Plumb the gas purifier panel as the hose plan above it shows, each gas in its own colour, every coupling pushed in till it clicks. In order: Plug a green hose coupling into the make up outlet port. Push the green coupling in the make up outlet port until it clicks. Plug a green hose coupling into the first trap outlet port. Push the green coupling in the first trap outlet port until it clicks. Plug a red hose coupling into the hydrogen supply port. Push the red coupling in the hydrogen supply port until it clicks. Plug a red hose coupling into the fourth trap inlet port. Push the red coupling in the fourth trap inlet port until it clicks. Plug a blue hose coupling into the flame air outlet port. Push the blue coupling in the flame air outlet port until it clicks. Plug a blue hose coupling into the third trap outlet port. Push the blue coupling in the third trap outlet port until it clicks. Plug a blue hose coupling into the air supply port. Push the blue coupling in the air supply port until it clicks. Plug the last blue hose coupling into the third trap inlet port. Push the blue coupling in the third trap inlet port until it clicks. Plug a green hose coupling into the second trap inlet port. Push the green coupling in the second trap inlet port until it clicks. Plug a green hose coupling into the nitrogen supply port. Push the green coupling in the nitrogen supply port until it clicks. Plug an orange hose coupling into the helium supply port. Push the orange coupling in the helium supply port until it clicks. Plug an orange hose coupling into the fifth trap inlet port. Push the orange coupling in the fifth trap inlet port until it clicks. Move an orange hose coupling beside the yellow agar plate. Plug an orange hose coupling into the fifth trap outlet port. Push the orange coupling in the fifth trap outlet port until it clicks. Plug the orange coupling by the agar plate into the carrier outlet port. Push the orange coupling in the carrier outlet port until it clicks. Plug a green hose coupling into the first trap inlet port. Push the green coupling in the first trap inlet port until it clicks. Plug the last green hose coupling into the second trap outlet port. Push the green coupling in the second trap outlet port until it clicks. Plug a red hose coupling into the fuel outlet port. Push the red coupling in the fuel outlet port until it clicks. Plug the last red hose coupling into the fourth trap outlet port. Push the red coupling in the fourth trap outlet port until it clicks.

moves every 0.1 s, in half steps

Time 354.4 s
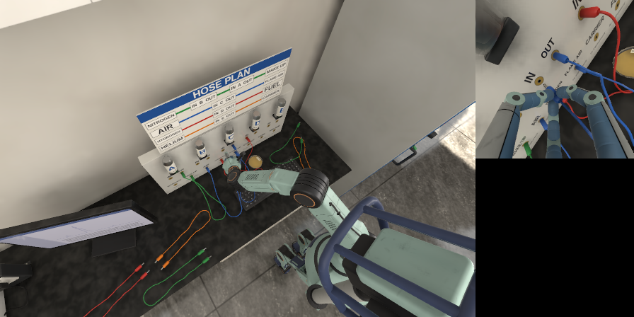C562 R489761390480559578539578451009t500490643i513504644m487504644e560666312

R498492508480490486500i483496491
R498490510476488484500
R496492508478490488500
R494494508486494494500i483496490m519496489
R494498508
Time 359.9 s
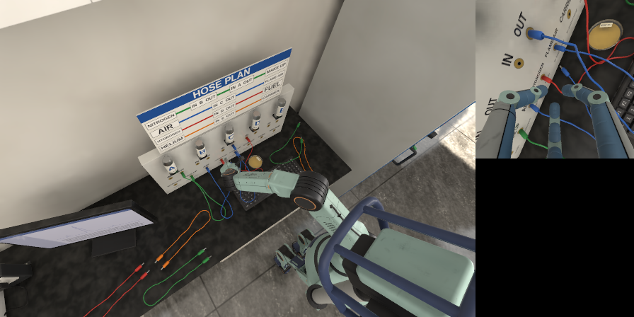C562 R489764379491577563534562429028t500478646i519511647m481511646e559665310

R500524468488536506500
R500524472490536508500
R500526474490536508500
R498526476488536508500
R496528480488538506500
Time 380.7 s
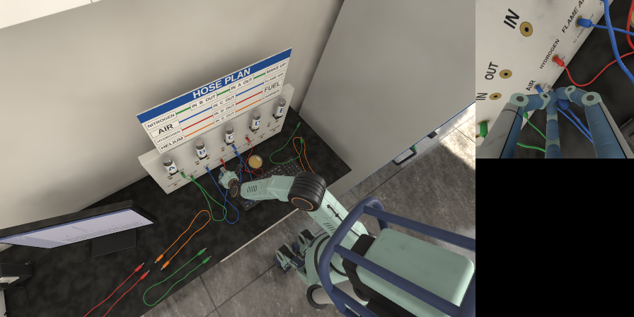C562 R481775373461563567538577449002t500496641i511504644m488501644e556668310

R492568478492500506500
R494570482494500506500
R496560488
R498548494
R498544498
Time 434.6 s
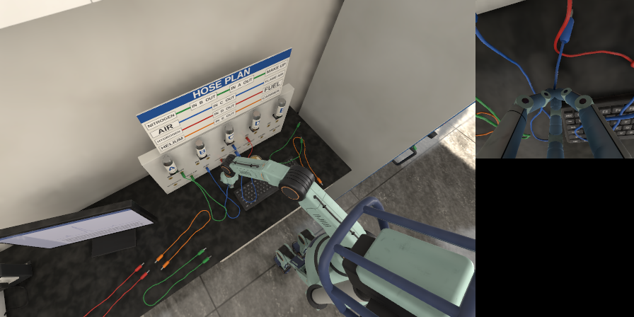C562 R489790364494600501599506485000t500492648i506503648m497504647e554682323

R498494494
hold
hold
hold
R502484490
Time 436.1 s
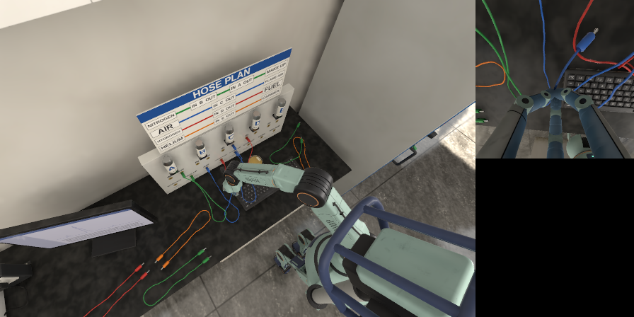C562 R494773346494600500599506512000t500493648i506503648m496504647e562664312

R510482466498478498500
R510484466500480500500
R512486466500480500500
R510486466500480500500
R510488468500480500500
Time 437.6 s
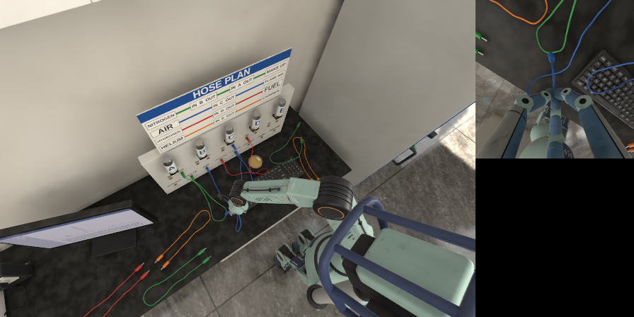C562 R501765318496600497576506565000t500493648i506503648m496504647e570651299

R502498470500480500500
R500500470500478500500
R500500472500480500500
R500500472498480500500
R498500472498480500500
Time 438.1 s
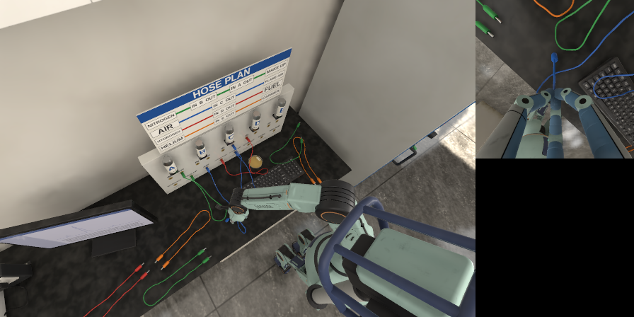C562 R501765311496600496563505577000t500493648i506503648m496504647e570650296

R498500474500480500500
R496502476500480500500
R496502478500480500500
R496502478500480500500
R494502478500480500500
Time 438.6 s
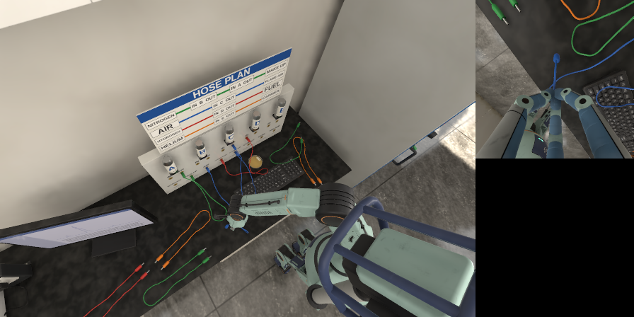C562 R500765303497600495545505589000t500493648i506503648m496504648e569650294

R492502480500478500500
R492502482500480500500
R494502488500488500500
R498502494500494500500
hold
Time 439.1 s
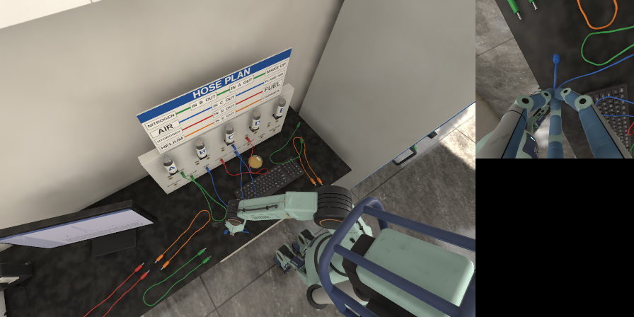C562 R498766299498600495532505595000t500493648i506503648m496504648e568650292

hold
hold
hold
hold
hold
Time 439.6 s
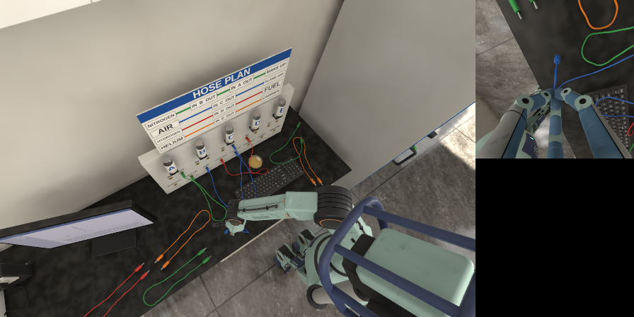C562 R499766299498600495532505595000t500493648i506503648m496504648e568650292

hold
hold
hold
hold
hold
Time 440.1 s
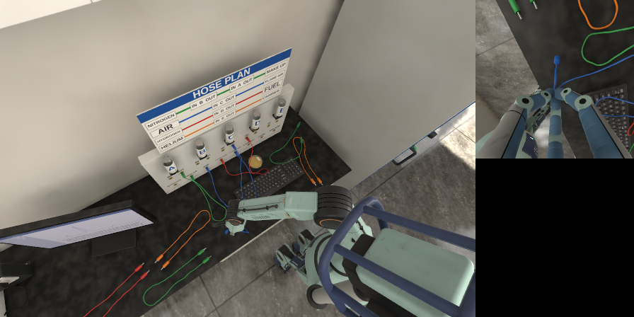C562 R498766299498600495532505595000t500493648i506503648m496504648e568650292

hold
hold
hold
hold
hold
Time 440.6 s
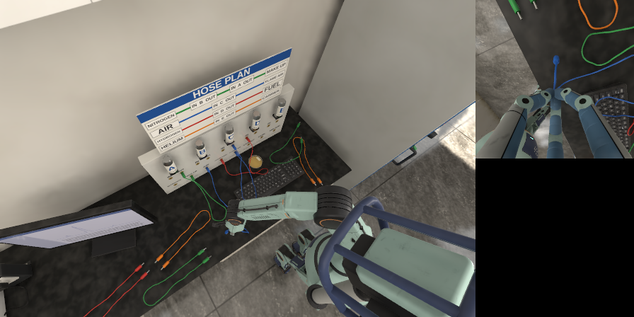C562 R498766299498600495532505595000t500493648i506503648m496504648e568650292

hold
hold
hold
hold
hold
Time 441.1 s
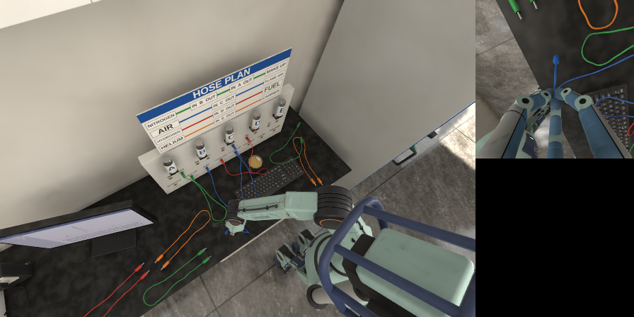C562 R498766299498600495532505595000t500493648i506503648m496504648e568650292

hold
hold
hold
hold
hold
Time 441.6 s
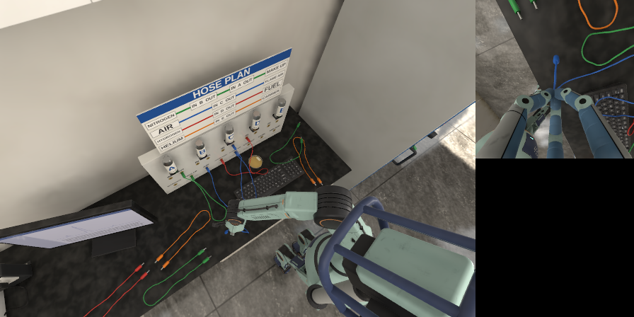C562 R498766299498600495532505595000t500493648i506503648m496504648e568650292

hold
hold
hold
R488506492500494500500
R474514484500488500500
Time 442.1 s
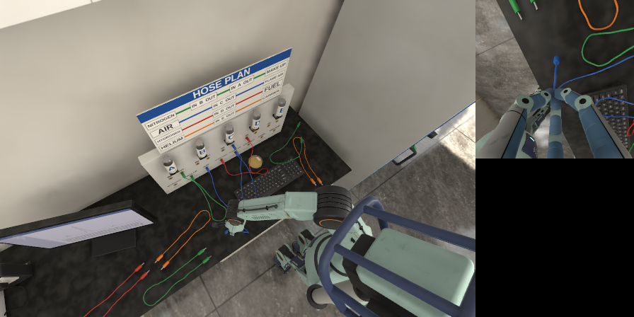C562 R498766298498600495530505595000t500493648i506503648m496505648e567651292

R468524480500484500500
R470530480500480500500
R478534482500478502500
R486538488500478502500
R496540494498478500500
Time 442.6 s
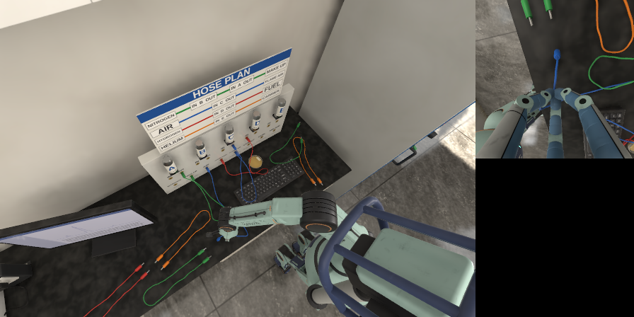C562 R491773294499600495514505599000t500493648i506503648m496505648e559657291

R506540498498478500500
R514542504500486502500
R520542508
R524540512500498500500
R528540514
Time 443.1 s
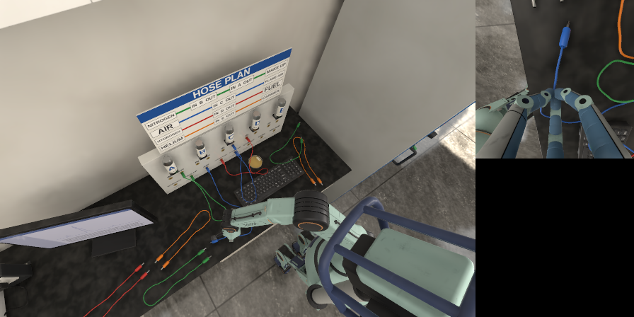C562 R495786295499600495501505600000t500493648i506503648m496505648e555661293

R530540514
R530538514
R526534514
R522532512
R516526508
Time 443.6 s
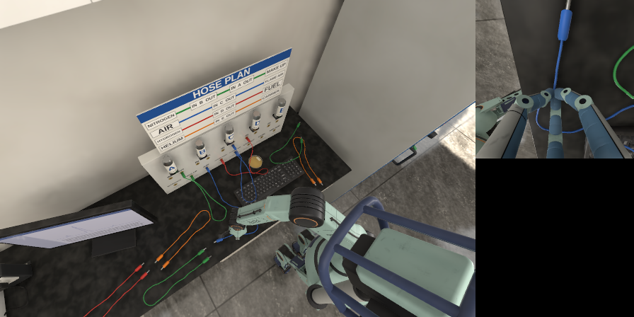C562 R502796299499600495501505600000t500493648i506503648m496505648e554664296

R510518504t500517490i480489486
R504510502t500510493i488494491m510492491
Rt500496497i502502496m496500497
Rt500487499i512508499m486506499
Rt500486499i513509499m484507500
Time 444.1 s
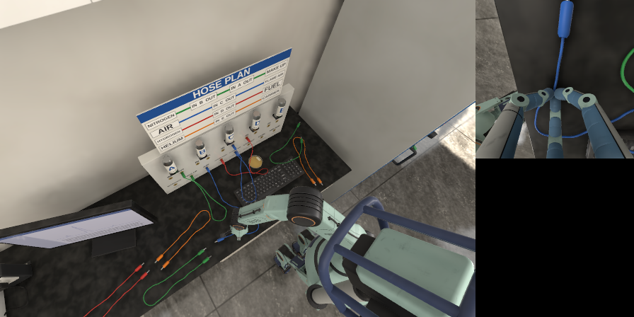C562 R503799299499600495501505600004t500488646i509505645m493505645e553665297

Rt500488500i512508501
Rt500495500i506503501m494503501
Rt500499500
Rt500501500i500499500
R500498500
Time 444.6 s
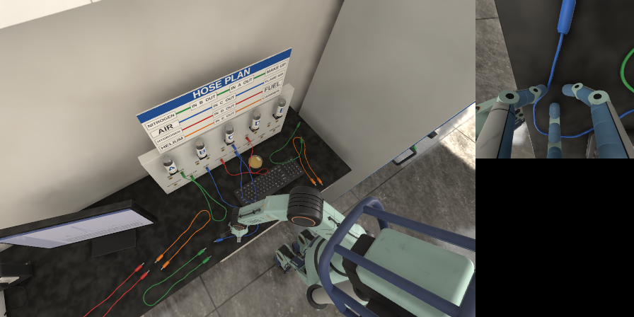C562 R503799299499600495501505600029t500477647i520511647m480511647e553665297

R500494500i499500500
R500478500
R500464500500502500500
R500468500496508502500
R500478500490514506500
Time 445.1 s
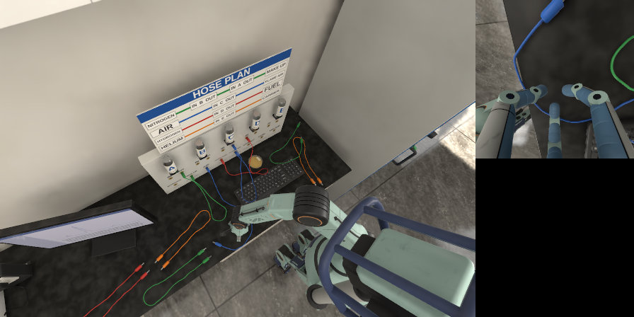C562 R503792299498600493505508600029t500478646i519511647m480511647e556661296

R498480500484518508500
R494478500482522510500
R492482500482526510500
R490486498482526512500
R488490498480526512500
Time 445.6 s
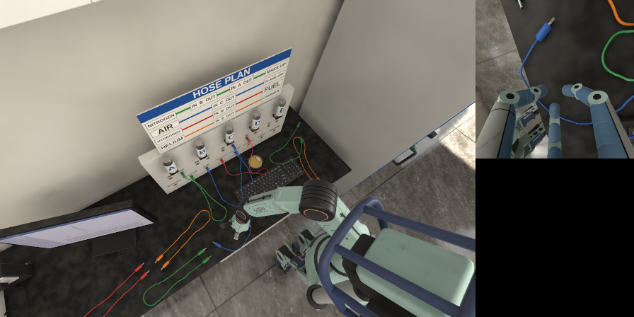C562 R501787298484596478525525594029t500478646i519511647m480511647e561658300

R486492498480526510500
R484494498480526512500
R482498496480526512500
R482500496482524512500
R482502496482524512500
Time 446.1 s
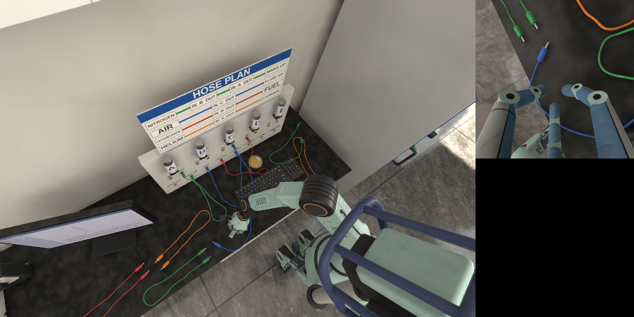C562 R496786297469590468541543581029t500478646i519511647m480511647e563658303

R484506496480526512500
R484508496480526512500
R484508496482526512500
R484510496480526512500
R486512496480526512500
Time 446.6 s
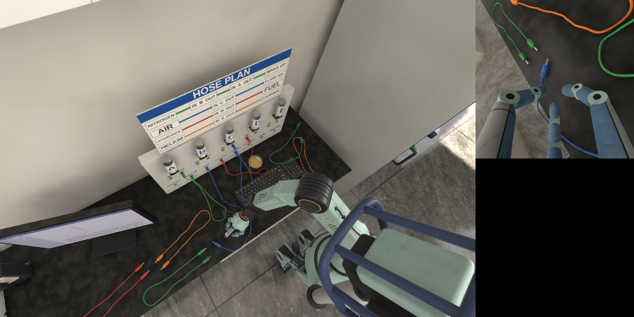C562 R491788296450578462553562557029t500478646i519511647m480511647e561662307

R488512498482526510500
R492514498482526510500
R494512498482526512500
R496512498484522510500
R498508500488516508500
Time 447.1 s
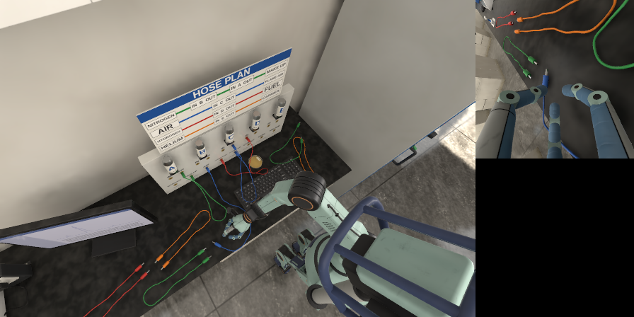C562 R488791296435566463557575534029t500478646i519511647m480511647e557667310

R500506500494510504500
R500502500498504502500
hold
hold
hold
R500484500
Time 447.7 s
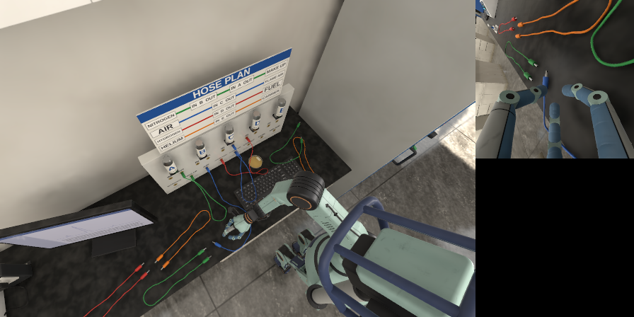C562 R488791296433565464557576531029t500478646i519511647m480511647e557669311

R500466500
R500454498
R500452498
R500462500
R500474500
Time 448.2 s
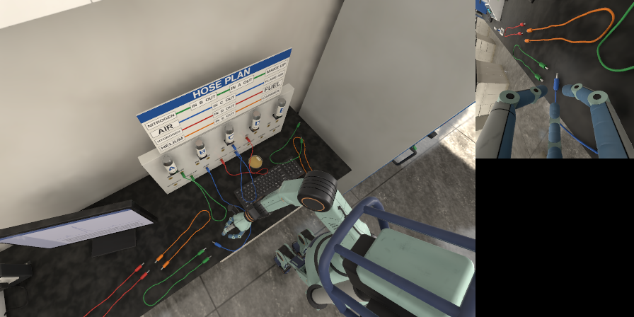C562 R488780296433565464557576531029t500478646i519511647m480511647e563660308

R500488500
hold
hold
B500498500
B500491500
B499483500
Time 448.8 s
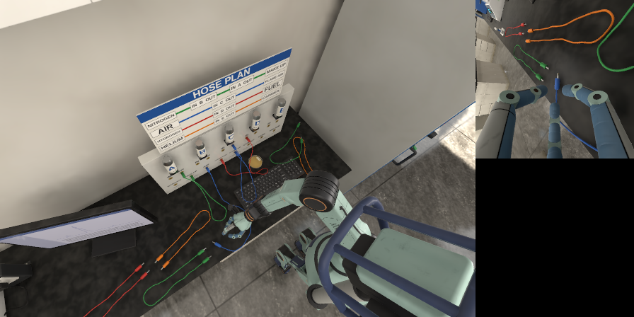C562 R489779296433565464557576531029t500478646i519511647m480511647e565659308

B499476500
B499473499
R500498500 B499474499
B499478500
B500485500
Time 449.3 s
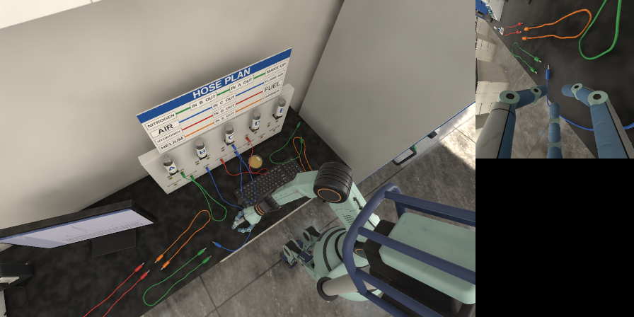C562 R501779303433565464557576531029t500478646i519511647m480511647e577659315

hold
hold
hold
hold
hold
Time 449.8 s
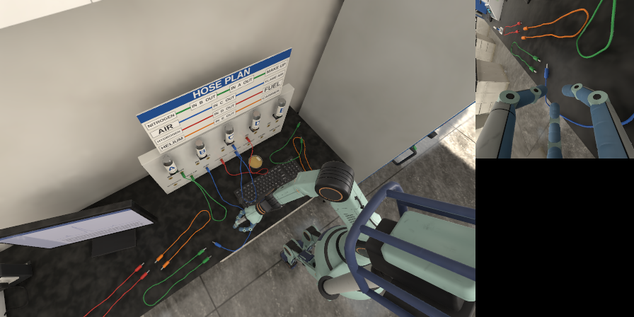C562 R502779304433565464557576531029t500478646i519511647m480511647e578659316

hold
hold
R506496500500504492500
R516492498500510482500
R524494494500516474500
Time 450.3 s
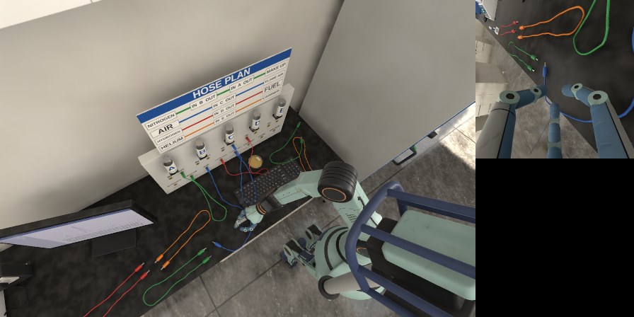C562 R504778304436569466563572528029t500478646i519511647m480511647e580657314

R530500490500518470500
R530502486504520468500
R526500482508524470500
R522500476510526472500
R516500472514526476500
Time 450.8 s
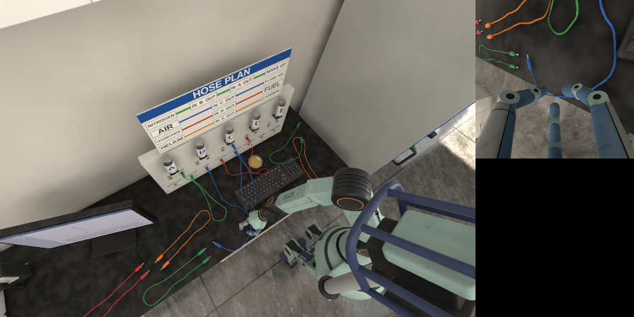C562 R512779300452586481585551515028t500478646i519511647m480511647e585650305

R504502468516528484500
R498504464518528488500
R490510464518528496500
R478512466518528504500
R464514466516528514500
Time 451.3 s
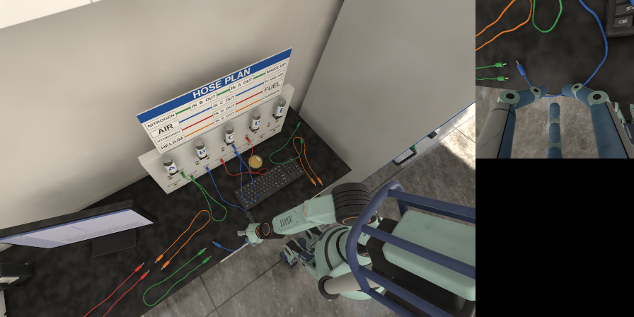C562 R510780292457590508590543499028t500478646i519511647m480511647e581649293

R456516464514528520500
R452516466512528524500
R450518470508526526500
R450518476502524530500
R450516480498522532500
